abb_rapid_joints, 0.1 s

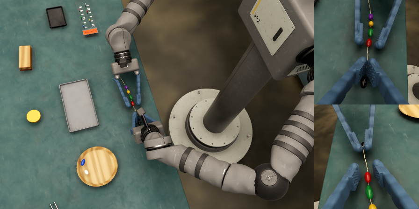R joints 47 32 -64 83 -86 57 -83, 554 10 19, 4 87 -50, 100 -4 0, 22. L joints 78 41 -104 87 -64 47 -84, 555 70 25, 0 -72 -70, -100 1 0, 0. Camera 752 478 1203, -22 -34 -92, -94 33 10
T_ROB_R: MoveAbsJ [47.3,32.5,-64.0,82.8,-86.2,57.1,-82.9], vmax, fine, tool0;
T_ROB_R: g_MoveTo 22.0;
T_ROB_L: MoveAbsJ [78.0,40.9,-103.8,86.6,-63.6,47.5,-83.6], vmax, fine, tool0;
T_ROB_L: g_MoveTo 0.0;

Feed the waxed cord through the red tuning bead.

T_ROB_R: MoveAbsJ [48.3,31.3,-64.9,82.1,-87.1,57.5,-82.3], vmax, fine, tool0;
